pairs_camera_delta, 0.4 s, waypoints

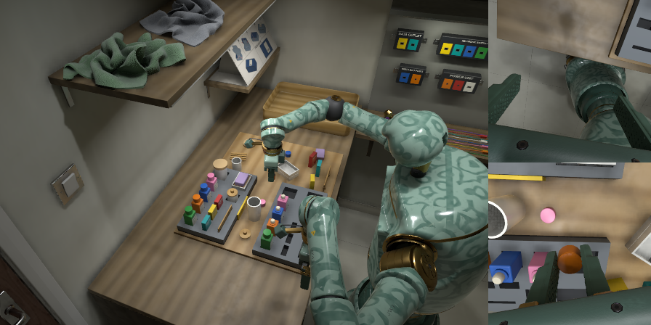R 101 47 1312, 3 73 68, 12 -68 73, 26. L 174 269 931, 3 74 67, 37 -63 68, 110. Base. Camera 1058, -3 -74 -67

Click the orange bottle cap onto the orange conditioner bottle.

R: position x=-5 y=+90 z=-98 rotation rx=-0.3 ry=-0.1 rz=+0.0 grip=-9 | L: position x=+0 y=+0 z=+0 rotation rx=+0.1 ry=+0.0 rz=+0.0 | base forward=+0 left=+0 turn_left=+0.0
